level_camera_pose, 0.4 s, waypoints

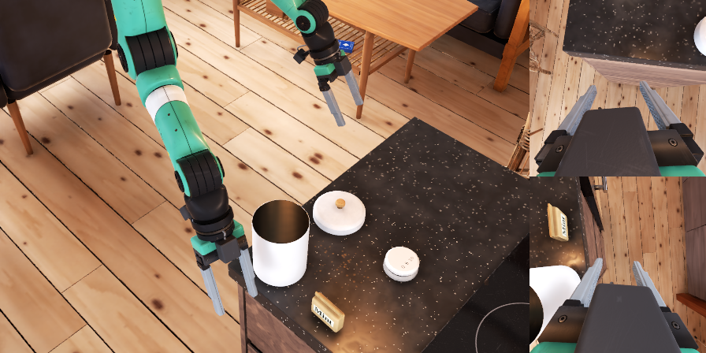R -53 920 592, 21 92 -34, -83 -2 -56, 56. L 196 949 1125, 40 88 -26, -54 0 -84, 80. Base. Camera 1013, 0 72 69, 100 0 0
R487730398521592466417498444056 L549737531540588474446500416080 B500500500

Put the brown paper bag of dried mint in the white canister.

R486730398 B566549570
